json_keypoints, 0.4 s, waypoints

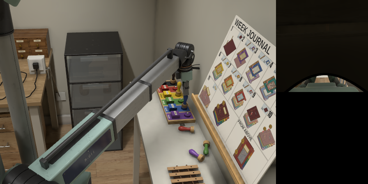R 479 786 966, 13 4 -99, 27 -96 0, 0. Base. Camera 402 -551 1788, -10 84 -53, 99 14 3
{"arm": {"points": [462.8, 781.6, 1085.2, 476.2, 795.6, 966.4, 481.6, 776.4, 966.4]}, "base": [0.0, 0.0, 0.000]}

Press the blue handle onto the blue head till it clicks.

{"arm": {"points": [462.9, 781.2, 1074.5, 476.3, 795.3, 955.7, 481.7, 776.0, 955.7]}, "base": [-0.2, -0.1, 0.000]}
